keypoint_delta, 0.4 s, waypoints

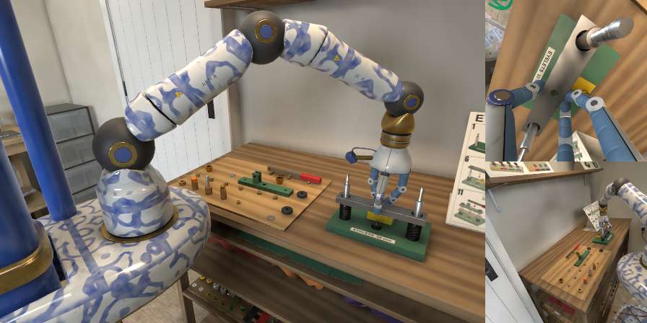R 324 378 622, -4 100 3, 60 0 80, 20, tips 0 -45 146, 5 1 147, -5 1 147. Base. Camera 464, -2 38 93, 100 6 0

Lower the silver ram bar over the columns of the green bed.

R501502500486500482511501515t500533489i463481464m537480463 B500500500
